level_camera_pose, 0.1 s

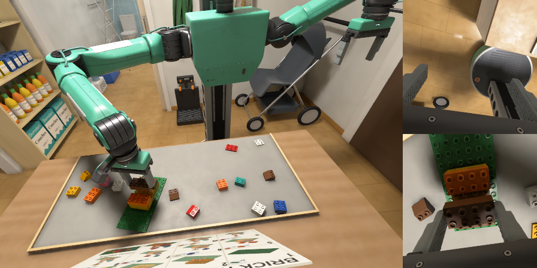R -224 476 343, 1 100 0, -99 1 17, 62. L 515 247 655, 0 100 0, -99 0 -17, 110. Base. Camera 567, -4 65 76, 100 7 0
R444619336501600500401501517062 L629562414500600500401500483110 B500500500

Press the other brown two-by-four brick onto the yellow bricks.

R443620335501600499402501518050
